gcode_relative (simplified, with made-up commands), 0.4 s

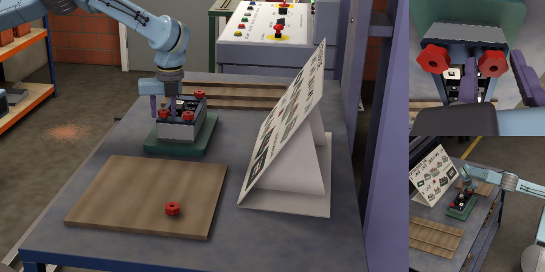R 726 46 98, 0 1 -100, -96 -29 0, 37. Base. Camera 1025 -1158 615, -16 89 -43, 98 18 0

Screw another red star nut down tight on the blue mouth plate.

G91 G1 X-10.4 Y10.3 Z0.2 A-0.2 B-0.2 C50.1 S36.7
